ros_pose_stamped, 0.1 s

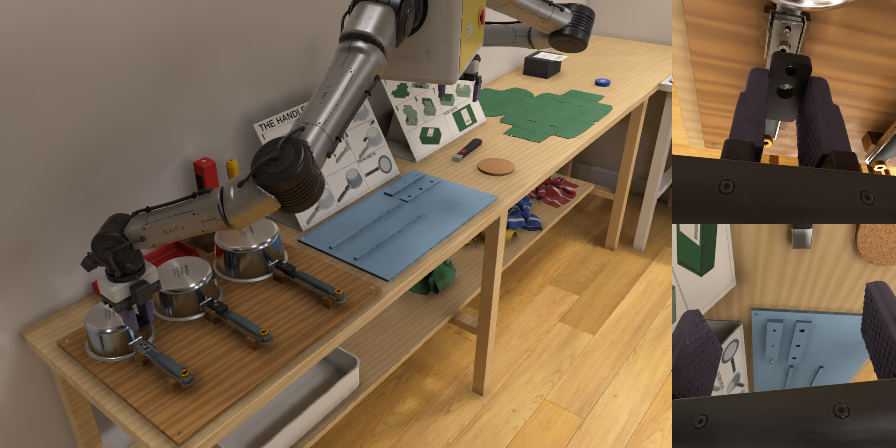R 29 -464 182, 1 14 -99, -100 6 0, 94. L 385 671 106, 0 0 -100, -34 -94 0, 22. Base. Camera -350 1415 865, 34 -79 -51, -93 -37 -4
right_pose: {position: {x: 0.0290, y: -0.4644, z: 0.1823}, orientation: {x: -0.685, y: 0.725, z: 0.047, w: 0.051}}
right_gripper: {position: 0.0940}
left_pose: {position: {x: 0.3847, y: 0.6707, z: 0.1057}, orientation: {x: 0.985, y: -0.173, z: 0.001, w: 0.001}}
left_gripper: {position: 0.0225}
base: {forward: 0.0000, left: 0.0000, turn_left: 0.000}

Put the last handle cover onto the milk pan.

right_pose: {position: {x: 0.0288, y: -0.4644, z: 0.1823}, orientation: {x: -0.685, y: 0.725, z: 0.047, w: 0.051}}
left_pose: {position: {x: 0.3844, y: 0.6704, z: 0.1024}, orientation: {x: 0.985, y: -0.173, z: 0.000, w: -0.001}}
left_gripper: {position: 0.0002}
base: {forward: 0.0000, left: -0.0001, turn_left: 0.000}
